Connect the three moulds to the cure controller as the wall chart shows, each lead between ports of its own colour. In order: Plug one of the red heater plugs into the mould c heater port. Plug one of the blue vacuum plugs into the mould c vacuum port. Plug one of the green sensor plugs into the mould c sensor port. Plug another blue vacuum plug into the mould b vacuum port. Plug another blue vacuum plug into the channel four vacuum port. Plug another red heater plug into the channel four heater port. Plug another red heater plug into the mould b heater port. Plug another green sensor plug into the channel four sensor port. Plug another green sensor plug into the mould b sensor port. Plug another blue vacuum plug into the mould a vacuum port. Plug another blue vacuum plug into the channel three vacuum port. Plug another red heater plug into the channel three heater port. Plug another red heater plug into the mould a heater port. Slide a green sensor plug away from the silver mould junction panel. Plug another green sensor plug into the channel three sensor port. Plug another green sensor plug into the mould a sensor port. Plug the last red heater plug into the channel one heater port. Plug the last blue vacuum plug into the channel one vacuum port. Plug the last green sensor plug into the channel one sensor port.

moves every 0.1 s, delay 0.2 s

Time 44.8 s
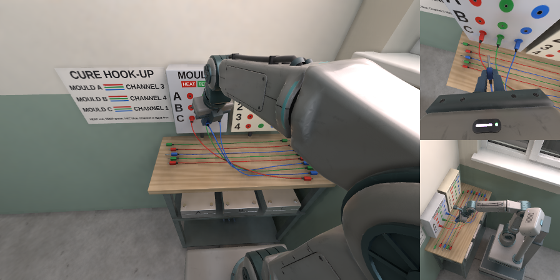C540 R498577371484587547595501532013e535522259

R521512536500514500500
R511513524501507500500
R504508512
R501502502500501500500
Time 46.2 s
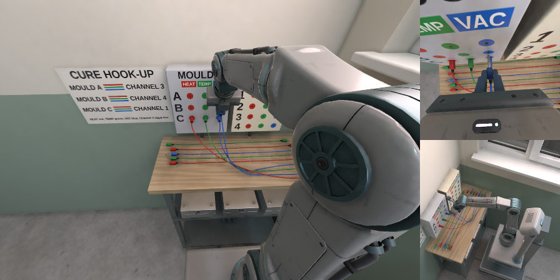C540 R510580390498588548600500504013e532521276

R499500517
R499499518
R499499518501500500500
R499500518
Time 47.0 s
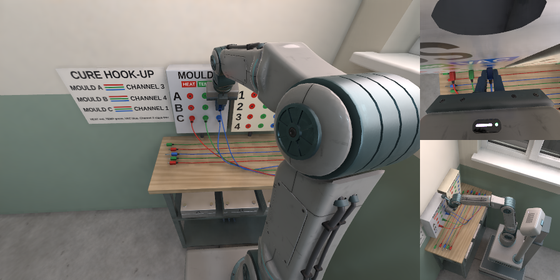C540 R509580399498589546600500504013e532523287

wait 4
R500499499500500500514
R500499499500500500509
hold
hold
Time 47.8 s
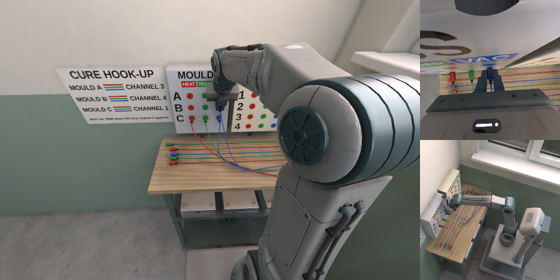C540 R509580398498588548600500504013e532522285

hold
hold
R501494495
R504482487500502500500
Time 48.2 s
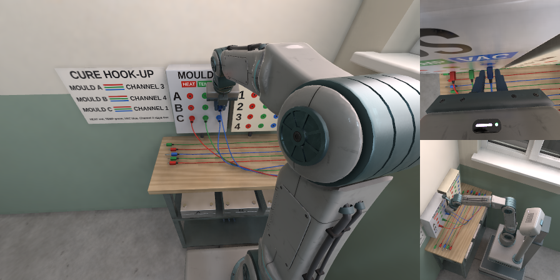C540 R509579398498588548600500504022e532522285

R514478474500507500500
R528488463500514500500
R541502456500520500500
R547510454500523499500
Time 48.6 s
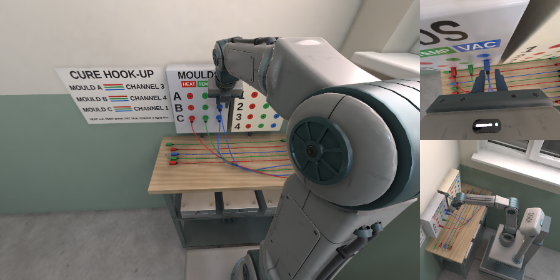C540 R515573389502588548600500494022e533521275

R550513457500525499500
R554515462500526499500
R559514471500526500500
R563513482500526500500
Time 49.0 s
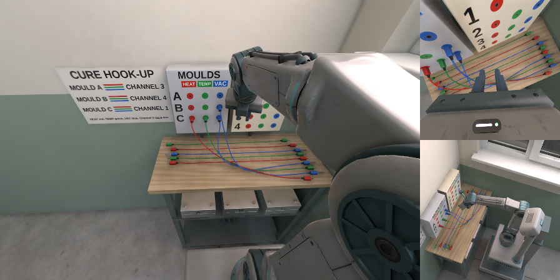C540 R535578371518587545592500462022e533522258

R566513492500526499500
R567512499500526499500
R567511502500525499500
R568511503500525499500
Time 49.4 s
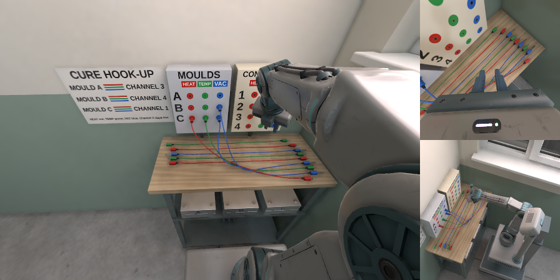C540 R561583367533587536573500431022e532522259

R567512503500525499500
R567514503500525499500
R560523503500524499500
R549538503500522499500
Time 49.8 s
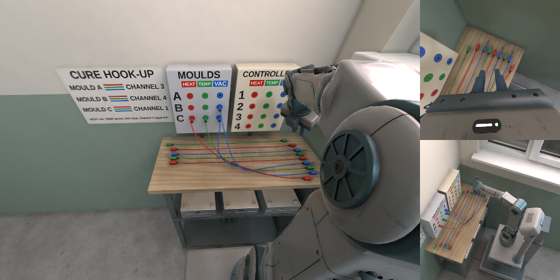C540 R585588367543587524549500413022e534521268

R532551502500518499500
R515558501500513499500
R503554500500509499500
R499545500500507499500
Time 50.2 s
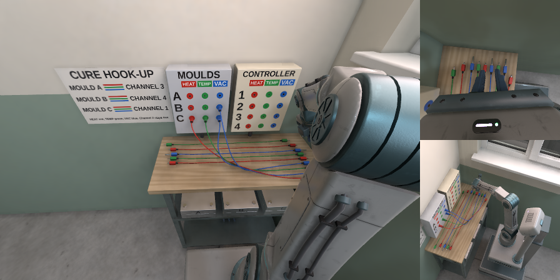C540 R602604368548587510522500402022e541523284

R499529500
R499514500
R499503500501500500500
hold
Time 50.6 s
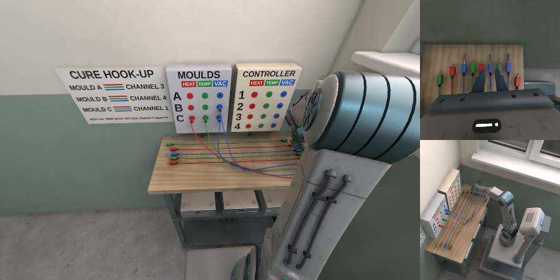C540 R603620368550587506513499401022e543525294

hold
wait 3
R506506501500503500493
R512513501500505500500
R510517501e510505513
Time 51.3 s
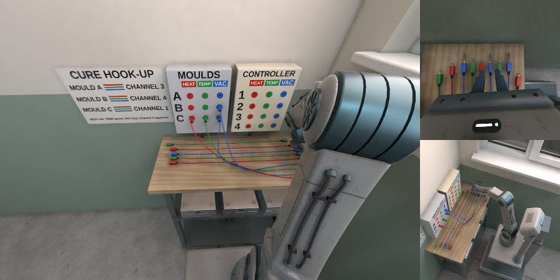C540 R603620368550587507513500401022e543525294

R504515500500502500500
R502515499
R502515500
R502513500
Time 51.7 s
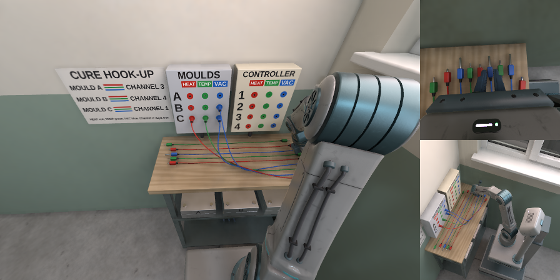C540 R606627368550587504508500400015e547527300

R502510500
hold
hold
hold
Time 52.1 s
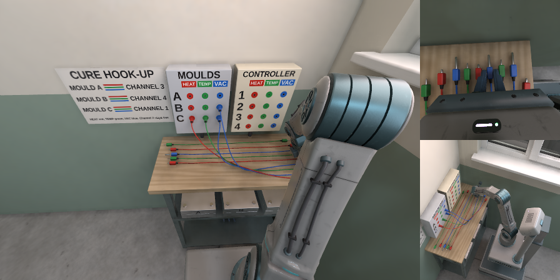C540 R607632368550587504508500400015e548528302

R500500500
hold
hold
hold
R500500500500500500485
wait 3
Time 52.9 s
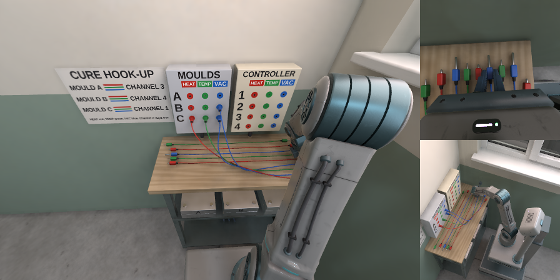C540 R607632369550587504508500400013e548528302

R499492500500499500500
R497477499500497500500
R493466497500491500500
R488465493500482500500
R484470492500474500500
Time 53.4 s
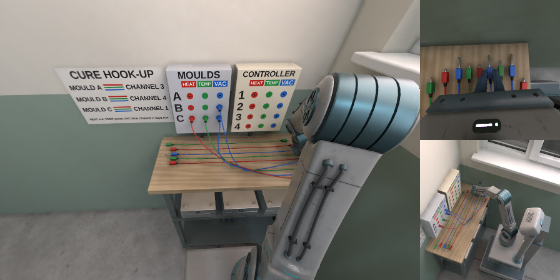C540 R606626368550587506511500401013e547527300

R482475493500471501500
R481479498500470501500
R480481504500470501500
R479482510500469500500
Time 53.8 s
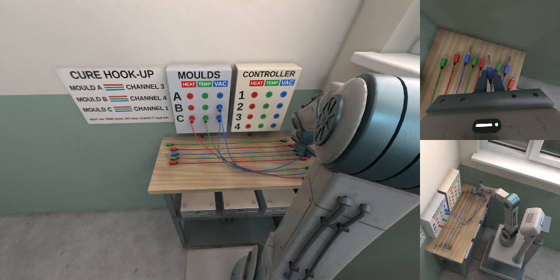C540 R600614366545587523545500411013e541522284

R478484515500469500500
R478486518500469500500
R478486518500470500500
R478485519500470501500
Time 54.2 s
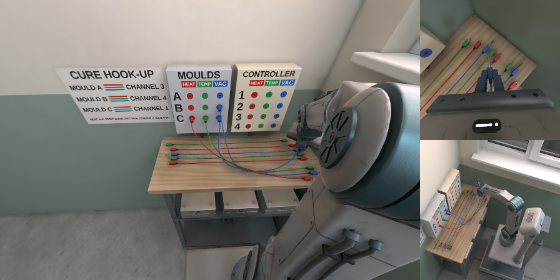C540 R591607370531587539578500437013e537521275

R477486519500469501500
R478491523500470500500
R478500529500472500500
R481508532500477500500
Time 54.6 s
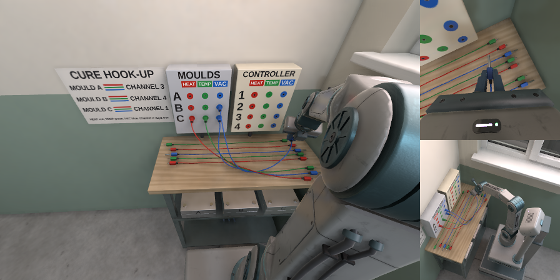C540 R581601379510587549598500480013e538521276

R486514531500484500500
R491512522501491500500
R496507511
hold
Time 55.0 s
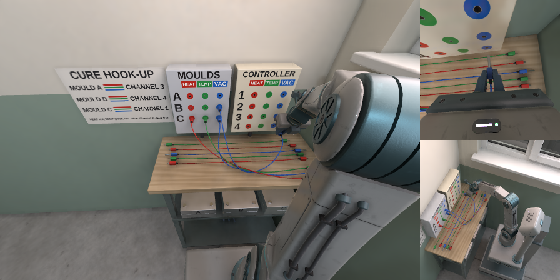C540 R575605390498587549600500504013e542523286

hold
hold
R500500499500499500500
hold
hold
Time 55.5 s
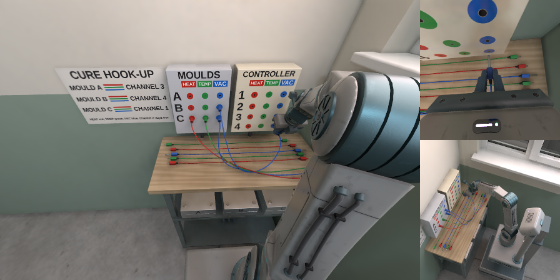C540 R575606391498587550600500504013e542523287

hold
R501501503501501500500
R502501506
R501501511
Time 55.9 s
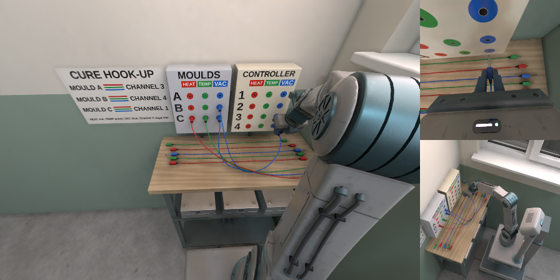C540 R575606391498586551600500505013e542523287

R500500515501500500500
R499499517
R499501519
R499500518
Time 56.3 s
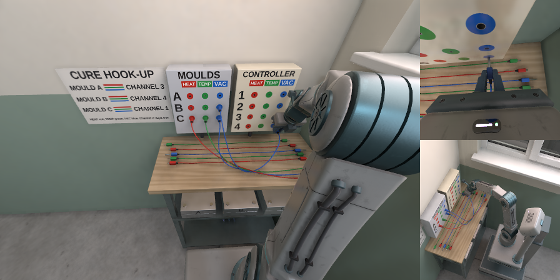C540 R575606396498586551600500504013e543524291

R499500518
R499501517
hold
R500501505
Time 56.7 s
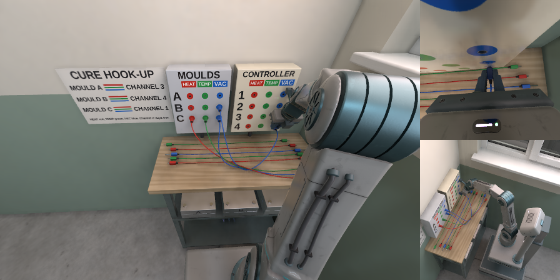C540 R575606401498586550600500505013e544525295

R500501500
R500501499
hold
R500500499
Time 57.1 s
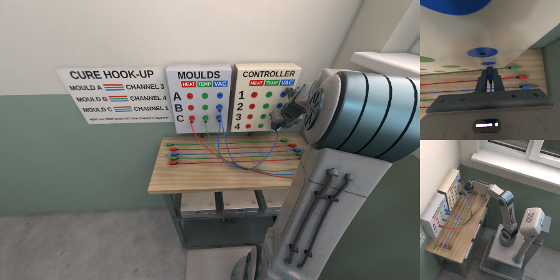C540 R575606401498586551600500504013e544525295

hold
hold
R499500499500500500521
hold
R500500500
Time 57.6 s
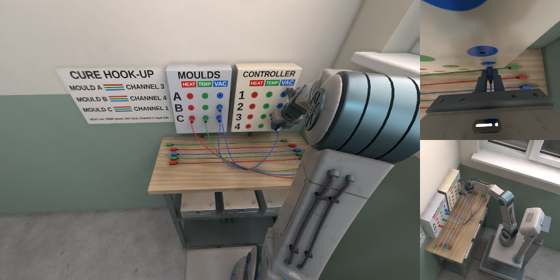C540 R575606401498586552600500504014e544525294

hold
R501493496
R501480487500501500500
R505469475499506500500
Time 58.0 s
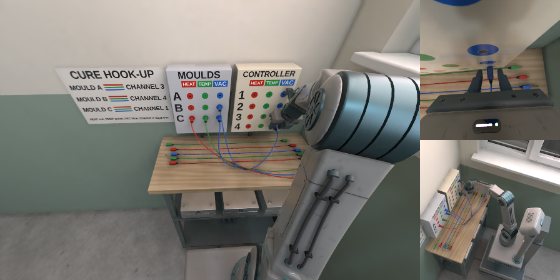C540 R575605400498586552600500504034e544525293

R510465464499514500500
R514465456499522500500
R517466450499527500500
R518470453499529500500
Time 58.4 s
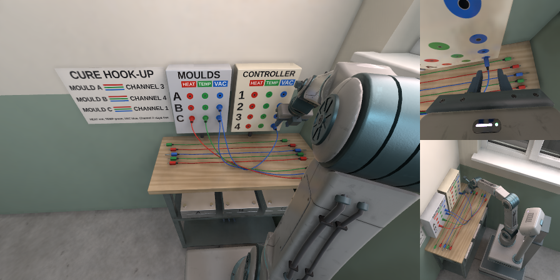C540 R577594389504586551600500492034e541523284

R520477460499530500500
R522487471499530500500
R525497482499530500500
R526506491499530500500
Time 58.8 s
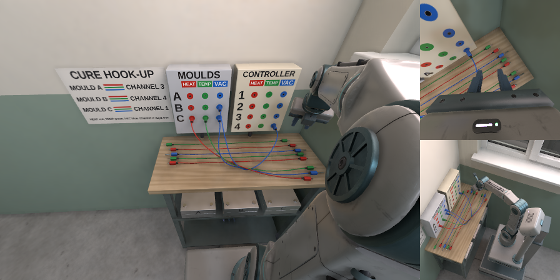C540 R585583372524586545588500453034e535521267

R527512498499530500500
R527516501499530499500
R526519503500530499500
R522528503500529499500
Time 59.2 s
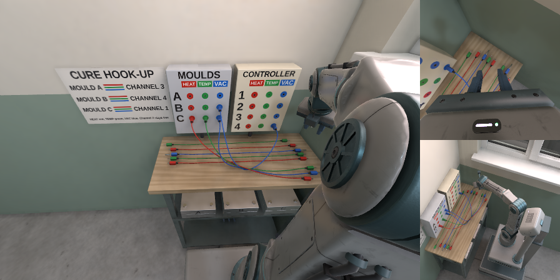C540 R596586368541587529558500418034e536521273

R517543505500528500500
R510554507500525500500
R504557507500520500500
R500551506500515500500
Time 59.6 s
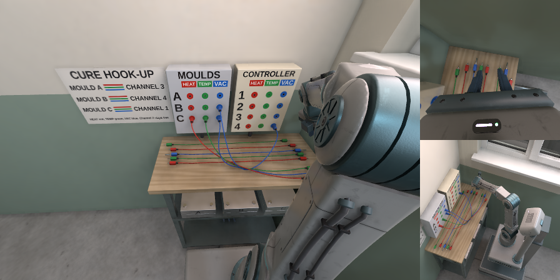C540 R604602370549587511522500403034e543523287

R500541505500512500500
R500527504500508500500
R499513502
R499503500
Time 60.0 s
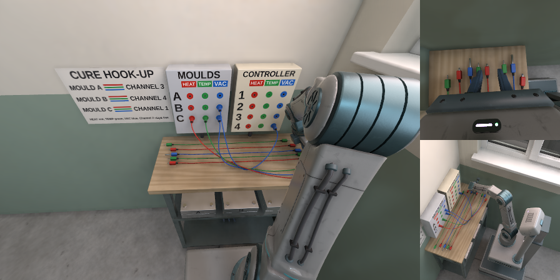C540 R604618372550587502505500400034e546526298

hold
hold
hold
hold
hold
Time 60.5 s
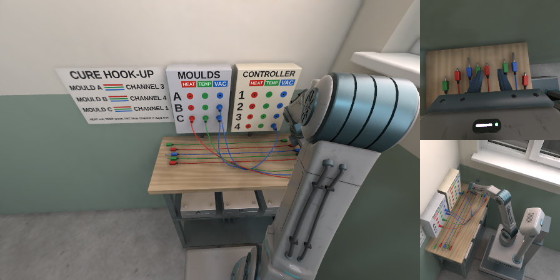C540 R604620373550587502504500400034e546527300

R502512500
R504523500
R505526500
R505518501e507505508
R503513500e506504505
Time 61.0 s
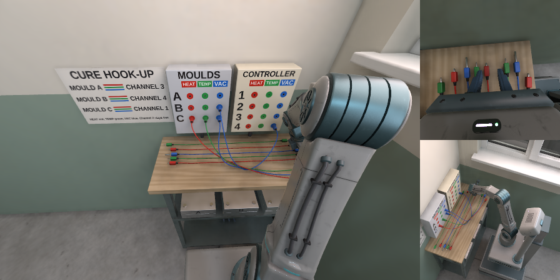C540 R605626373549587502504500400034e547528302

R503510500e504502504
R501505500
hold
hold
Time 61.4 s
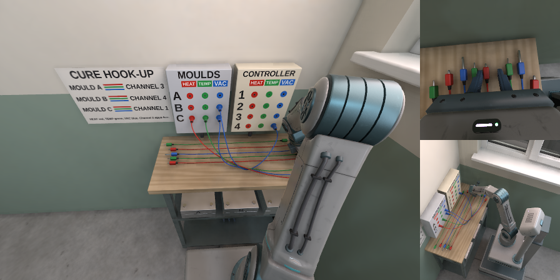C540 R606631373550587502504500400034e549530306

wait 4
R500500500500500499466
hold
hold
hold
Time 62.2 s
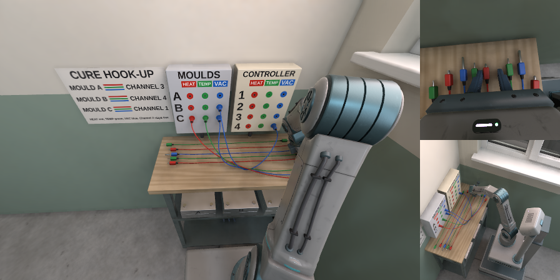C540 R606631373550587502504500400034e549530306

R499492499500499500500
R497476497500497500500
R491464491501490501500
R484460483500481501500
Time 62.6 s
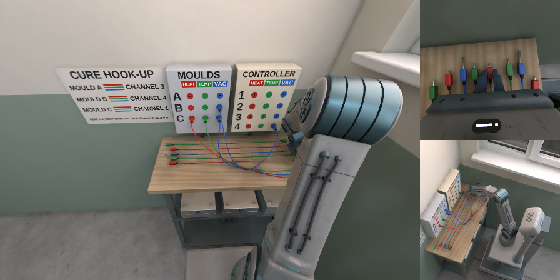C540 R606631373550586502505499400013e549529305

R476465481500473500500
R470472487500469500500
R465479498500468501500
R460483509500468501500
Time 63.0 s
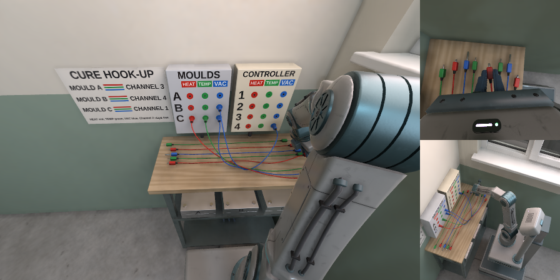C540 R600616368548587514528500404013e543523288

R457485516500469500500
R456487519500468500500
R456488519500468501500
R457487519500468501500
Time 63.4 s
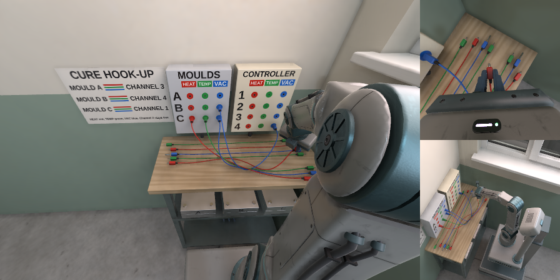C540 R585608369538586534567500425013e536521274

R456487520500468501500
R455488521500468500500
R456494525500470500500
R456502530500472500500
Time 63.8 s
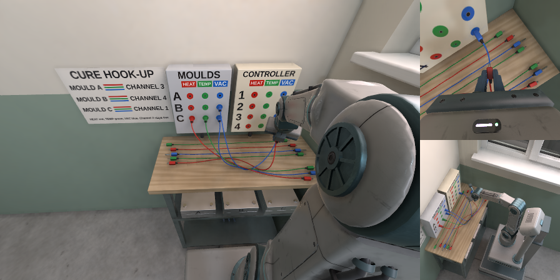C540 R567603377519587546592500461013e534521271

R462509533500478501500
R471514530500486501500
R483512521500493500500
R492507510500497500500
